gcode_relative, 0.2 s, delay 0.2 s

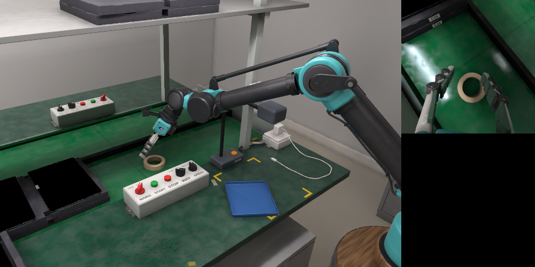R 1058 310 87, 38 35 -86, 68 -73 0, 62. Camera 93 844 765, 67 -56 -49, -62 -78 3

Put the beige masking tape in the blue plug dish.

G91 G1 X5.7 Y4.7 Z-11.5
